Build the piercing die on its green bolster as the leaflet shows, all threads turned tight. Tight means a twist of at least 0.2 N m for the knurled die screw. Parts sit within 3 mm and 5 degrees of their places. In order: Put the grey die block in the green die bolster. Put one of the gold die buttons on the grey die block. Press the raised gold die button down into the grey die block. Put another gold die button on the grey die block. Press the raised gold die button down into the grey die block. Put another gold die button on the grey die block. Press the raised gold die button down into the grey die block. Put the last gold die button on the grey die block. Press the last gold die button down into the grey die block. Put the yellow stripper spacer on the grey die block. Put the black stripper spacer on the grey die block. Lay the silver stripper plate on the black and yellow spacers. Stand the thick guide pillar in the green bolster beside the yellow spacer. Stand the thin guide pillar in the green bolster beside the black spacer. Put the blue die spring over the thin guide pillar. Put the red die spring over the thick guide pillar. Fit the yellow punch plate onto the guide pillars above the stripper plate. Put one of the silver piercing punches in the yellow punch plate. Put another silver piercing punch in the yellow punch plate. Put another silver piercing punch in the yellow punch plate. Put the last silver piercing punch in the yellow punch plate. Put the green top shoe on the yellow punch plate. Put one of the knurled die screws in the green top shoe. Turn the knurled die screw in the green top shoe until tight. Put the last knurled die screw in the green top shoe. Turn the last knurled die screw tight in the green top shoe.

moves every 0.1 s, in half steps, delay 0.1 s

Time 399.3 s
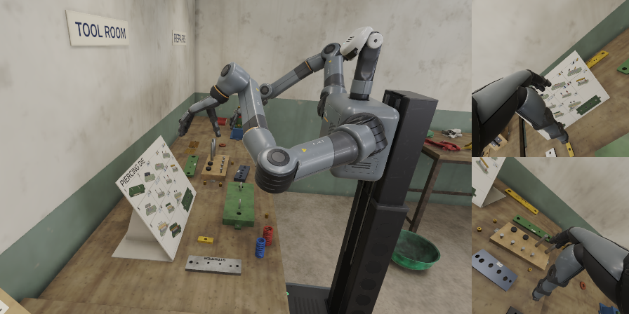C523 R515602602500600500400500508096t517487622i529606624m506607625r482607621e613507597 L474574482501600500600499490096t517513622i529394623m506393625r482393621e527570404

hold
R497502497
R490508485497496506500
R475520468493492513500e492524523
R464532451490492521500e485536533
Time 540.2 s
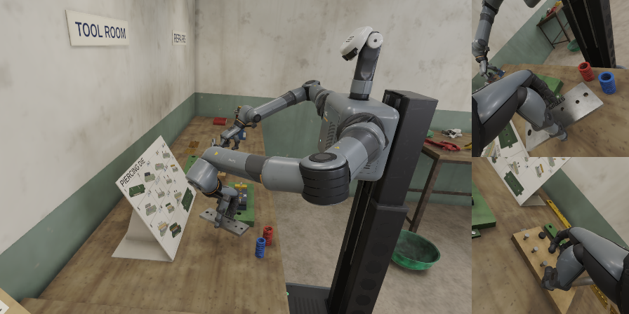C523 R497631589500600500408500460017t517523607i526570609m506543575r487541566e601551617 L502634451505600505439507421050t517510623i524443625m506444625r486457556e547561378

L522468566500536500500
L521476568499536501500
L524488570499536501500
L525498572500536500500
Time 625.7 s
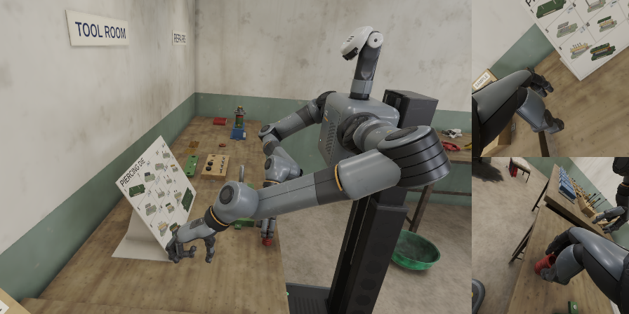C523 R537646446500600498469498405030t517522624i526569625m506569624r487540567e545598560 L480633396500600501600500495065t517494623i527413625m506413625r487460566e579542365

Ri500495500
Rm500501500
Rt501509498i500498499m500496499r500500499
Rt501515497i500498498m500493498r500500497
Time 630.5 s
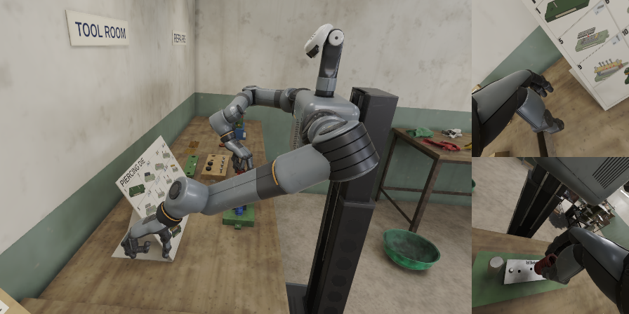C523 R512621509500600499584499446025t516525623i525565625m506568625r486542557e523560599 L451633398500600501600500495065t517494623i527413625m506413625r487460566e551542367

R505462538500472500500
R501456545500468500500
R499458550501466499500
R502466555501466499500
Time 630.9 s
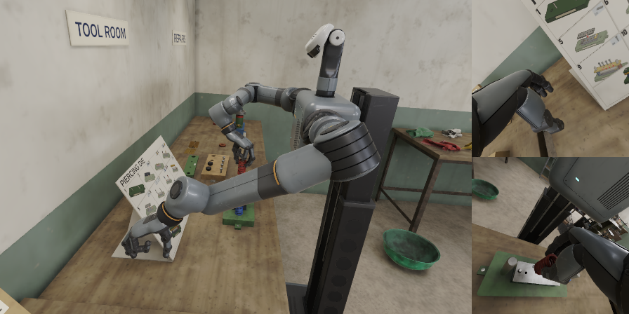C523 R513613517500600499593500464025t516525623i525565625m506568625r486542557e525556601 L451633398500600501600500495065t517494623i527413625m506413625r487460566e551542367

R504478559501466499500
R504492559501466499500e516486512
R504502554501470499500e514490511
R502510538501480501500e511496508
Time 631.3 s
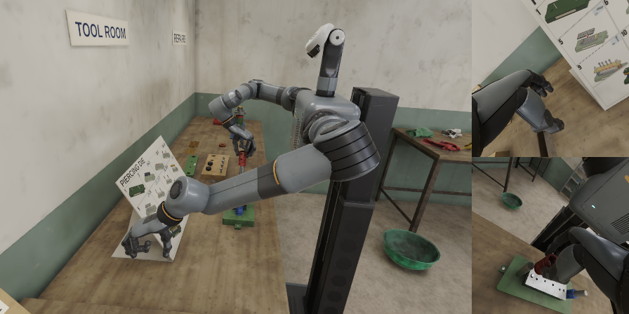C523 R514609529501600500599499488025t516525623i525565625m506568625r486542557e528553605 L451632398500600501600500495065t517494623i527413625m506413625r487460566e551542367

R500514523501490501500
hold
R501502501501498499500
hold
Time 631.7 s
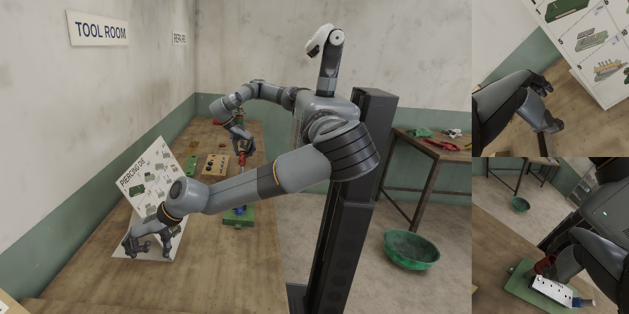C523 R514611534500600500600500495025t516525623i525565625m506568625r486542557e531552606 L451633398500600501600500495065t517494623i527413625m506413625r487460566e551542367

hold
hold
R501500499499500501500
R503502497497500503500
R503504497
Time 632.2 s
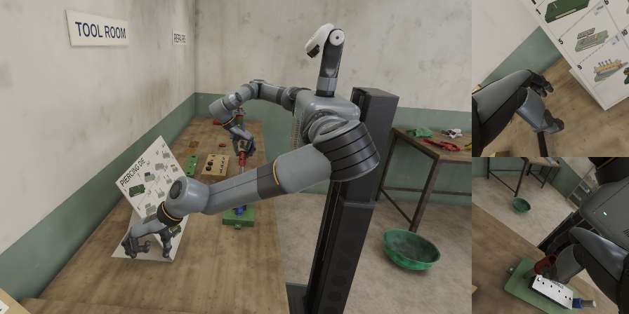C523 R514611533500600500600500496025t516525623i525565625m506568625r486542557e530553606 L451633398500600501600500495065t517494623i527413625m506413625r487460566e551542367

R501506499
R500506500
R500506500
R501508501
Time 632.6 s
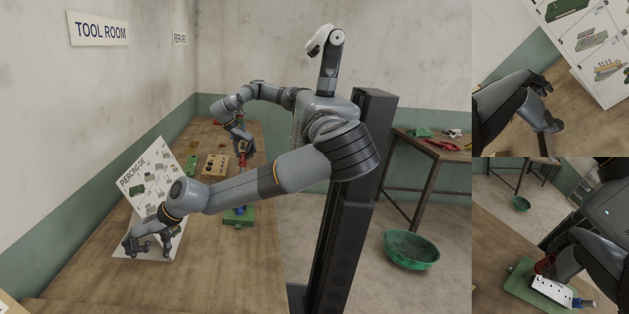C523 R514613533500600500600500496025t516525623i525565625m506568625r486542557e531553606 L451633398500600501600500495065t517494623i527413625m506413625r487460566e551542367

R501510501
R500510500
R500512500
R500512500
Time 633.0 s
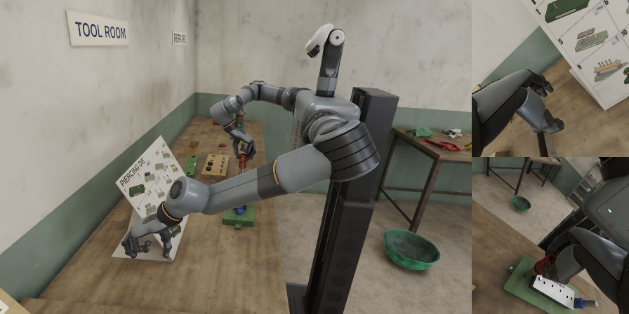C523 R514615533500600499600500496025t516525623i525565625m506568625r486542557e531554606 L451633398500600501600500495065t517494623i527413625m506413625r487460566e551542367

R500508500
hold
hold
hold
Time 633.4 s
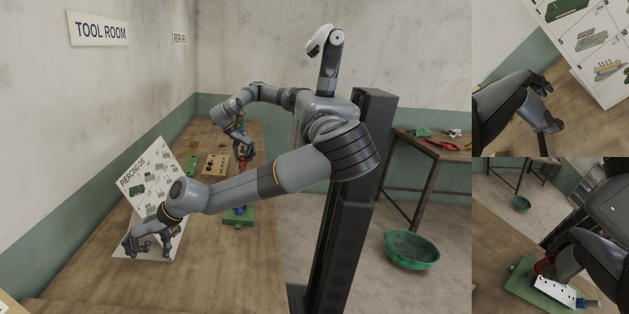C523 R514617533500600499600500496025t516525623i525565625m506568625r486542557e530555606 L451633398500600501600500495065t517494623i527413625m506413625r487460566e551542367

R501506499t503519495i499490497m500489496r500501500
R501516499
R501528501
R501540501
R501550501
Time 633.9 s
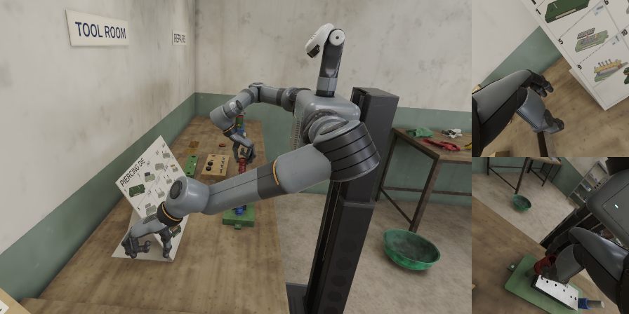C523 R514619533500600499600500496025t517525624i525565625m506567625r486543557e530557606 L451633398500600501600500495065t517494623i527413625m506413625r487460566e551542367

R501554501
R501552501
R501552501e497522494
R503544500e497518494
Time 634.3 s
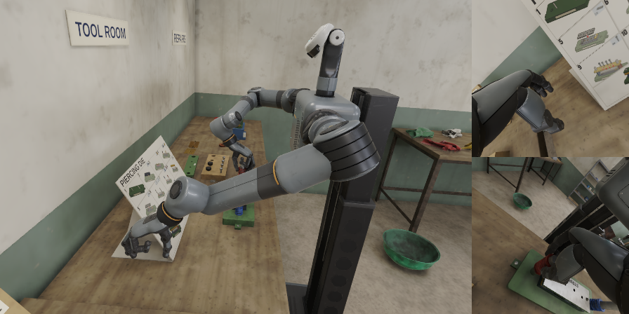C523 R514631533500600499600500496025t517525624i525565625m506567625r486543557e530563605 L451633398500600501600500495065t517494623i527413625m506413625r487460566e551542367

R501536499e497512497
R500522500
R500512500
Rt501519495
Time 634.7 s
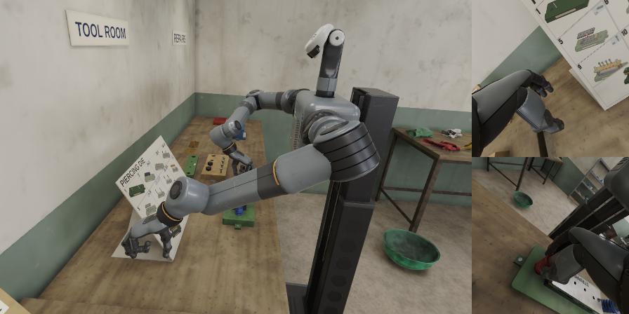C523 R514639533500600499600500496025t517525624i525565625m506567625r486543557e529566604 L451633398500600501600500495065t517494623i527413625m506413625r487460566e551543367

hold
hold
R500500500
hold
hold
R500500500
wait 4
Rt500513497i500494498m500493497
R500502500t500504499i500498499m500498499
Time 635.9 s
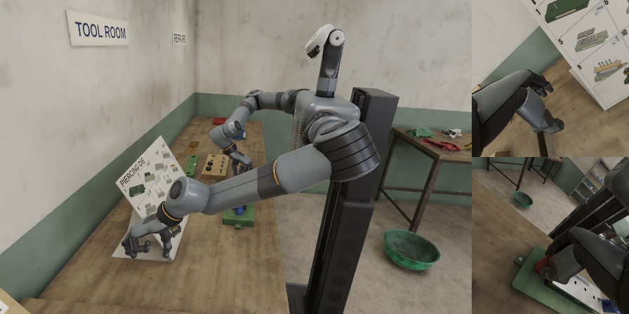C523 R514639533500600499600500496025t517525624i525565624m506567624r486543557e529566604 L451633398500600501600500495065t517494623i527413625m506413625r487460566e551543367

Rt500499500i500501500m500501500
R501502501t500499500i500501500m500501500
Rt500498500i500502500m500502500
R500502500t500498500i500503500m500502500
Rt500495500i501507500m500506500r500499502
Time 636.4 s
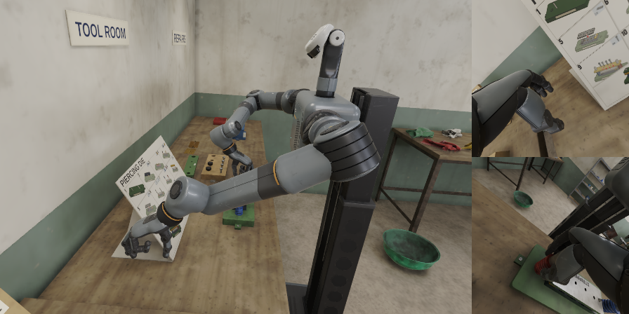C523 R514640533500600499600500496029t517522624i525567624m506569624r486543557e529566604 L451633398500600501600500495065t517494623i527413625m506413625r487460566e551543367

Rt500490500i501512500m500511500r500498505
Rt500486500i502516500m500515500r500497507
Rt500484500i502518500m500517500r500498507
Rt500486500i501515500m500515500
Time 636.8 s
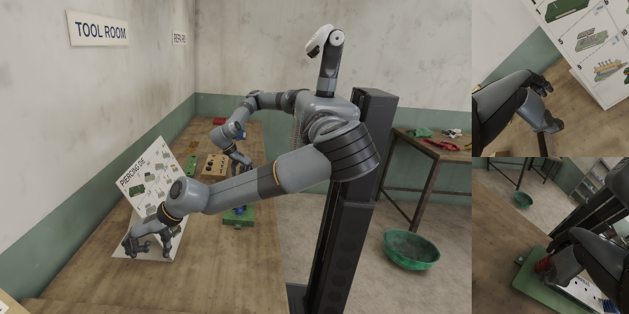C523 R514640533500600499600500496049t517513624i526579624m506580624r487541561e529566604 L451633398500600501600500495065t517494623i527413625m506413625r487460566e551543367

Rr500500503
hold
hold
R500496500i500501500
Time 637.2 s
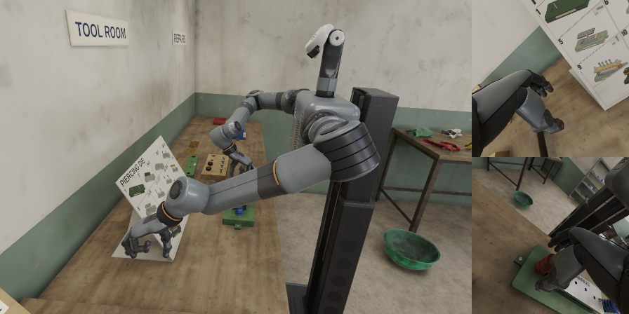C523 R514640533500600499600500496077t517500624i528593624m506594624r487540566e529566604 L451633398500600501600500495065t517494623i527413625m506413625r487460566e551543367

R500486500
R500470500
R501446501
R501426501
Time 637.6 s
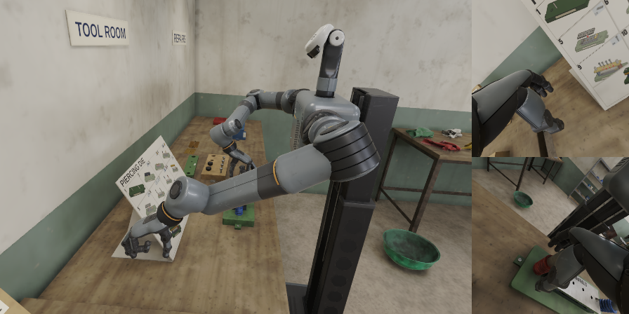C523 R514637533499600499600500496078t517499624i528594625m506594624r487540566e529565605 L451633398500600501600500495065t517494623i527413625m506413625r487460566e551543367

R499418501500502500500
R494424503500506500500
R485444507500516500500
R475464512501524501500
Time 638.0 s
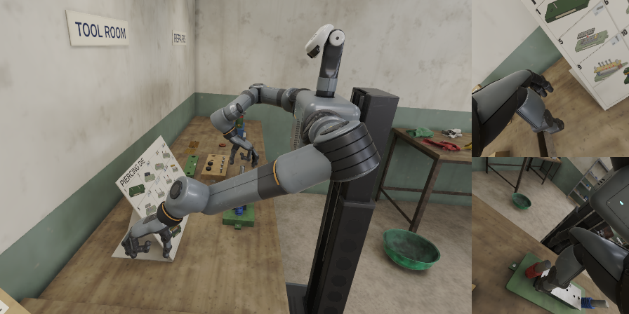C523 R514620534499600499600501494078t517499624i528594625m506594624r487540566e531557607 L451633398500600501600500495065t517494623i527413625m506413625r487460566e551543367

R466482515501532504500e516478510
R462492516501536504500
R461494518500538503500
R458494518501538504500
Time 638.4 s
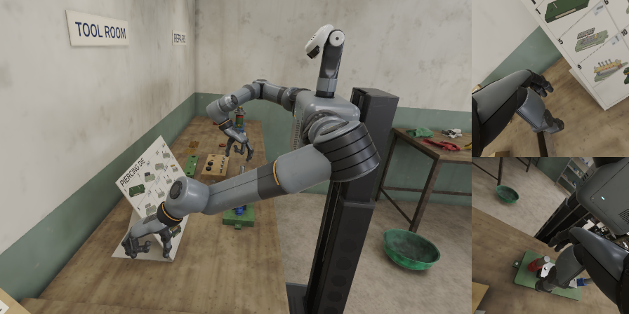C523 R507615536497600501596503472078t517499624i528594625m506594624r487540566e535553609 L451633398500600501600500495065t517494623i527413625m506413625r487460566e551543367

R459496516501538504500
R461496518501538504500
R461496518501538504500
R461494518504538504500
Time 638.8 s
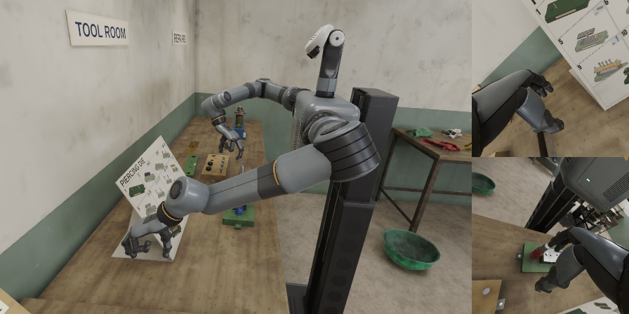C523 R498614540494600503584506446078t517499624i528594625m506594624r487540566e538551611 L451633398500600501600500495065t517494623i527413625m506413625r487460566e551543367

R461494515504536504500
R461494515503536503500
R459496516503538503500e510486504
R458494518504538504500e510486504
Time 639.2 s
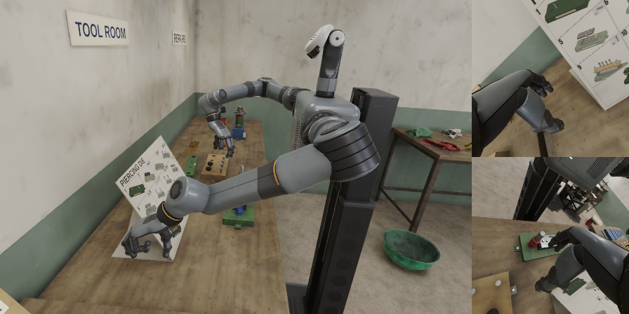C523 R490613543494600507566509425078t517499624i528594625m506594624r487540566e540550612 L451633398500600501600500495065t517494623i527413625m506413625r487460566e551543367

R459494516504538504500
R461494515503536503500
R461494518503536503500
R459494516504538501500
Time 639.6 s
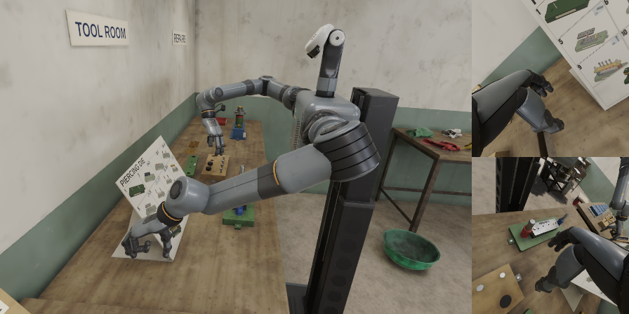C523 R482612547494599511545512412078t517499624i528594625m506594624r487540566e541549612 L451633398500600501600500495065t517494623i527413625m506413625r487460566e551543367

R459496516504538501500
R459496516504538501500
R459496516506538503500
R459496516504538501500
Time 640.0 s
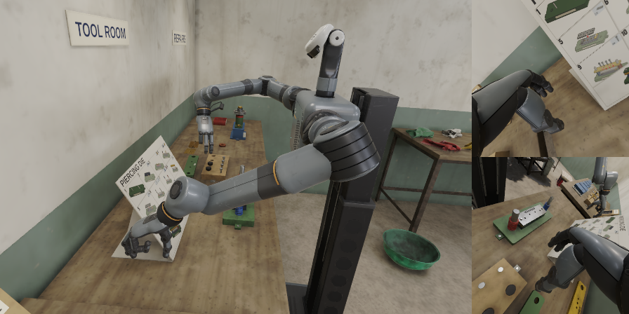C523 R472611551497599515515516402078t517499624i528594625m506594624r487540566e541548612 L451633398500600501600500495065t517494623i527413625m506413625r487460566e551543367

R461502515504536501500
R462510516506538500500
R463518515506538500500e493496496
R463520515504538501500
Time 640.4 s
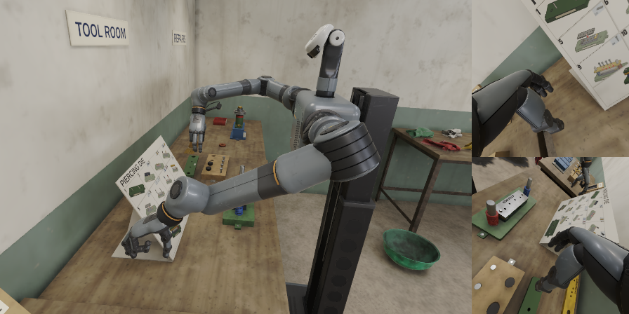C523 R464611554502598519487519403079t517499624i528594625m506594624r487540566e539549611 L451633398500600501600500495065t517494623i527413625m506413625r487460566e551543367

R463522515503536500500
R463522515504536499500
R463522515504538499500
R463522515504538499500
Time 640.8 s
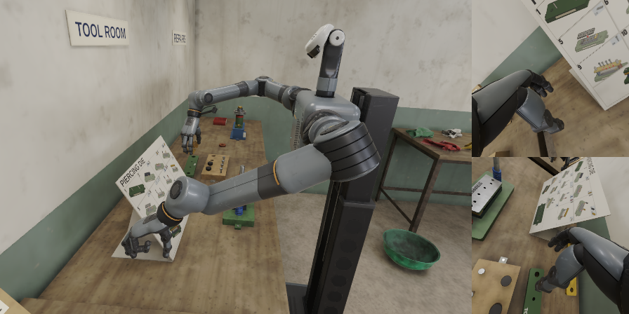C523 R456616557508598520461522411079t517499624i528594625m506594624r487540566e537550610 L451633398500600501600500495065t517494623i527413625m506413625r487460566e551542367

R465524516504538499500
R463522515504538499500
R463522515504538499500
R463522515504536499500
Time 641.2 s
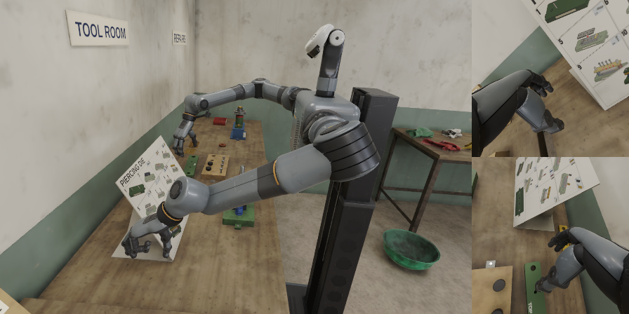C523 R448621560516597519438525426079t517499624i528594625m506594624r487540566e533552608 L451633398500600501600500495065t517494623i527413625m506413625r487460566e551542367

R464522518503536497500
R464522518503538497500
R465522516503538497500
R465522516503538497500e473506479
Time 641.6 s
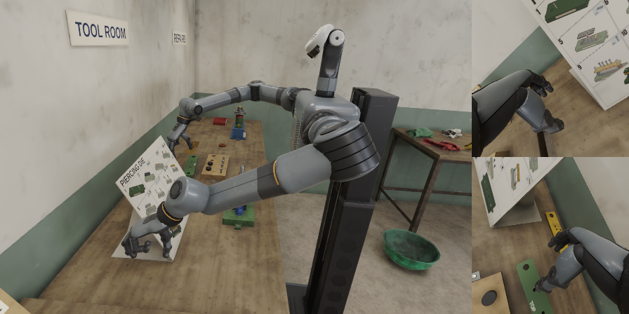C523 R440625563524596516420529447079t517499624i528594625m506594624r487540566e528555604 L451633398500600501600500495065t517494623i527413625m506413625r487460566e551542367

R462522516503538497500
R462522516503536497500
R465524516503536497500
R465522516503538497500
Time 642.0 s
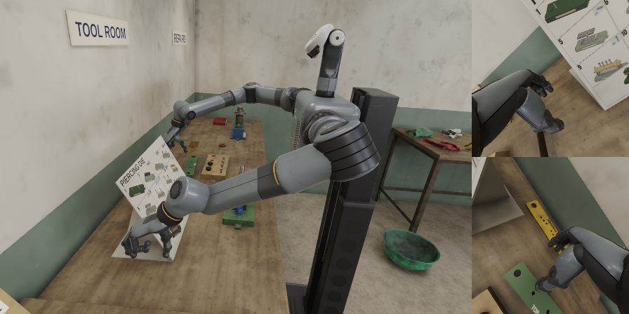C523 R433629566530595510411531468079t517499624i528594625m506594624r487540566e522557599 L451633398500600500600500495065t517494623i527413625m506413625r487460566e551542367

R465522516500538497500
R464522518500538497500
R464522518500538497500
R465522516500536497500
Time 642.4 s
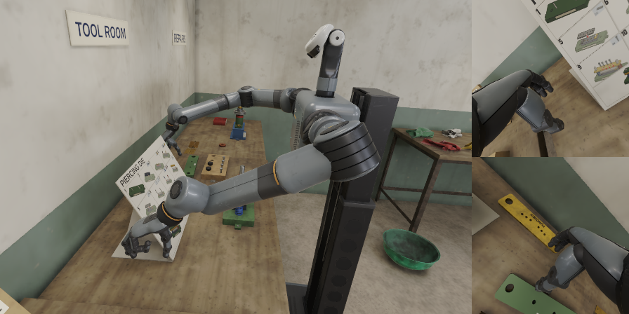C523 R425635570535594500406535498079t517499624i528594625m506594624r487540566e516561592 L451633398500600500600500495065t517494623i527413625m506413625r487460566e551542367

R468524516501534496500
R469524515500532497500
R478522509500524497500
R487518507500514500500
